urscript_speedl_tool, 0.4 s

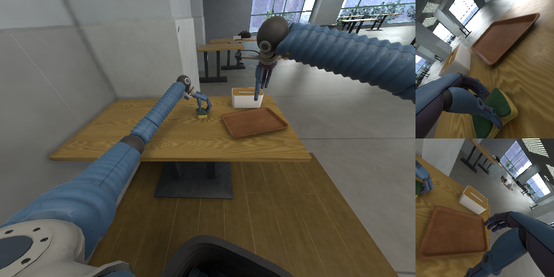R 211 265 601, 0 100 0, 39 0 92, 116, tips 15 -27 139, 23 111 142, 6 111 142, -11 111 137. L -64 507 861, 0 100 0, -98 0 -18, 46, tips 15 -7 144, 23 -68 142, 6 -68 142, -10 -64 137. Camera 532, -4 66 75, 100 6 0

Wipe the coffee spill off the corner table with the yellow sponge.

speedl(in_tool([0.000, 0.000, 0.000, 0.00, 0.00, 0.00]), a=5) # right
rq_move(0) # right
set_thumb([0.000, 0.000, 0.000]) # right
set_index([0.000, 0.000, 0.000]) # right
set_middle([0.000, 0.000, 0.000]) # right
set_ring([0.000, 0.000, 0.000]) # right
speedl(in_tool([-0.036, -0.064, 0.000, 0.00, 0.00, 0.00]), a=5) # left
rq_move(188) # left
set_thumb([0.000, 0.000, 0.000]) # left
set_index([0.000, 0.000, 0.000]) # left
set_middle([0.000, 0.000, 0.000]) # left
set_ring([0.000, 0.000, 0.000]) # left
